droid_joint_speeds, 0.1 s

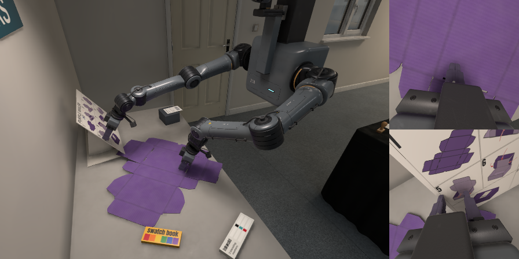R joints 71 1 -24 16 -10 -56 45, 833 -246 153, 51 -19 -84, -36 -93 -1, 42. L joints 76 18 -105 88 -49 -25 116, 530 3 20, 33 -22 -92, -58 -81 -2, 0. Torso joints 410. Base. Camera 825 726 760, -38 -75 -55, -90 44 2

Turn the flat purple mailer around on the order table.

[0.01, 0.00, 0.00, -0.02, 0.01, 0.01, -0.01, 0.56, 0.00, -0.01, 0.00, -0.01, 0.00, 0.00, 0.00, 0.95, 0.000, 0.000, 0.000, 0.00]
